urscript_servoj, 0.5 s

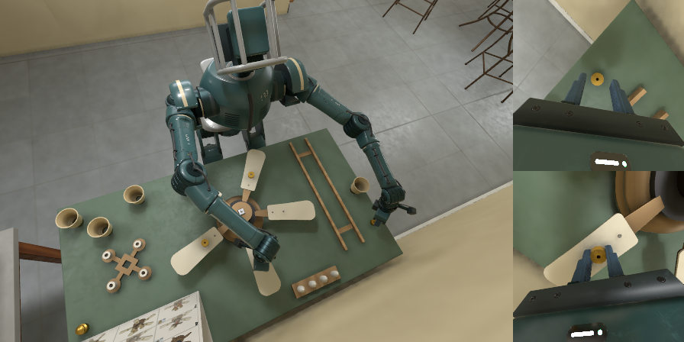R joints 102 11 -121 51 -62 77 149, 610 -129 111, 0 0 -100, -90 44 0, 25. L joints 80 39 -82 46 70 -71 -139, 660 430 61, 29 18 -94, 52 -85 0, 43. Torso joints 327. Base. Camera 653 -261 1024, -36 25 -90, 37 92 11
servoj([1.7885, 0.1997, -2.1092, 0.8912, -1.0871, 1.3403, 2.6062]) # right
rq_move(197) # right
servoj([1.3953, 0.6785, -1.4283, 0.8038, 1.2212, -1.2323, -2.4254]) # left
rq_move(155) # left
set_torso([0.327])
set_base([0.000, 0.000, 0.0000])

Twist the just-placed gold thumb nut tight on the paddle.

servoj([1.7981, 0.1975, -2.1307, 0.8979, -1.0670, 1.3310, 2.8654]) # right
rq_move(255) # right
servoj([1.3955, 0.6798, -1.4283, 0.8063, 1.2210, -1.2327, -2.4241]) # left
set_base([0.000, 0.000, 0.0001])
